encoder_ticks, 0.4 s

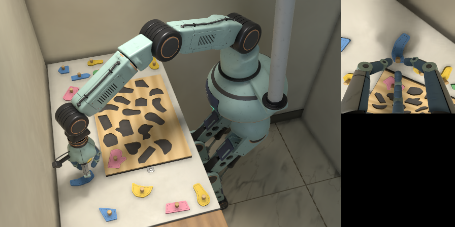R joints -23 57 52 -3 64 115, 595 266 49, -1 0 -100, -1 -100 0, 30, tips 0 -23 146, 20 11 146, -20 11 146. Torso joints 268. Base. Camera 516 1021 1103, -18 -65 -74, -96 27 0
1783,2692,2642,2009,2779,3361,30,0,-23,146,20,11,146,-20,11,146,268,0,0,2048

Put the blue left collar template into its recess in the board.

1783,2699,2638,2009,2773,3359,30,0,-23,146,20,11,146,-20,11,146,268,0,0,2048
